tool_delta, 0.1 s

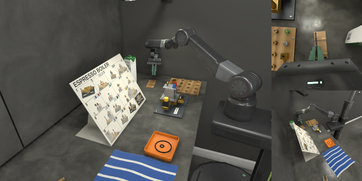R 123 579 1384, -11 91 -41, -97 0 25, 5. Base. Camera 664, -2 46 89, 100 4 0

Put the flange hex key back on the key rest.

R496501508500500500496
